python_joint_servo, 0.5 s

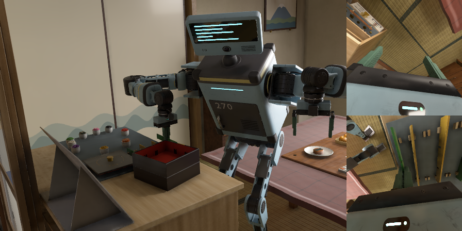R joints 120 60 -95 137 -96 86 6, 365 -236 61, -1 0 -100, 95 -33 -1, 3. L joints 141 92 -90 125 -80 105 -132, 355 445 188, 0 0 -100, -25 97 0, 110. Torso joints 332. Base. Camera 1615 773 613, -77 -59 -26, -59 80 -6
right.servo_j([2.087, 1.052, -1.654, 2.387, -1.668, 1.509, 0.102])
right.gripper.move(0.003)
left.servo_j([2.452, 1.608, -1.571, 2.180, -1.399, 1.838, -2.297])
left.gripper.move(0.110)
torso.move(0.332)
base.move(0.000, 0.000, 0.000)

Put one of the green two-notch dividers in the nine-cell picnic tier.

right.servo_j([2.233, 0.864, -1.551, 2.200, -1.448, 1.619, 0.102])
right.gripper.move(0.000)
left.servo_j([2.445, 1.609, -1.579, 2.181, -1.406, 1.829, -2.298])
torso.move(0.336)
